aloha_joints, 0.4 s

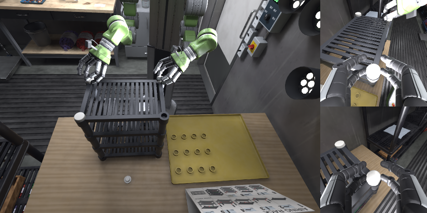R joints -18 -2 77 56 116 103 -92, 671 -139 443, 75 -30 -59, -37 -93 0, 32, tips 18 -24 146, 18 24 147, -18 23 146, -18 -24 147. L joints 19 -15 79 73 100 -132 97, 547 154 442, 50 -63 -59, -78 -62 0, 31, tips 18 24 147, 18 -24 147, -18 -24 146, -18 23 147. Torso joints 832. Base. Camera 1095 300 947, -60 -14 -79, -31 95 7
[0.327, -0.259, 1.373, 1.277, 1.741, -2.297, 1.686, 0.25, 0.018, 0.024, 0.147, 0.018, -0.024, 0.147, -0.018, -0.024, 0.146, -0.018, 0.023, 0.147, -0.321, -0.031, 1.339, 0.973, 2.032, 1.791, -1.612, 0.25, 0.018, -0.024, 0.146, 0.018, 0.024, 0.147, -0.018, 0.023, 0.146, -0.018, -0.024, 0.147, 0.832, 0.000, 0.000, 0.000]

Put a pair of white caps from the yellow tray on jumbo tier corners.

[0.327, -0.259, 1.374, 1.277, 1.741, -2.298, 1.687, 0.30, 0.018, 0.029, 0.147, 0.018, -0.029, 0.147, -0.018, -0.011, 0.140, -0.018, 0.010, 0.141, -0.321, -0.032, 1.339, 0.974, 2.033, 1.791, -1.612, 0.30, 0.018, -0.030, 0.146, 0.018, 0.029, 0.146, -0.018, 0.012, 0.141, -0.018, -0.013, 0.141, 0.832, 0.000, 0.000, 0.000]
